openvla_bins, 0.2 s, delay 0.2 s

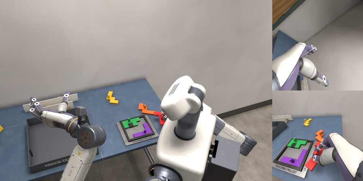R 170 159 1537, -70 67 26, -33 -62 71, 2, tips 16 34 125, 16 59 126, 7 44 65, -10 41 58, -22 41 52. L -299 24 859, -32 -67 66, 94 -20 26, 96, tips 15 12 123, 21 -106 124, 4 -106 125, -13 -107 122, -28 -104 102. Camera 1220, 3 -76 -65

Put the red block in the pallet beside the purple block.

118 129 124 130 106 110 0 128 128 128 128 128 128 128 128 128 128 128 128 128 128 128 128 128 128 128 128 128 255 128 128 128 128 128 128 128 128 128 128 128 128 128 128 128
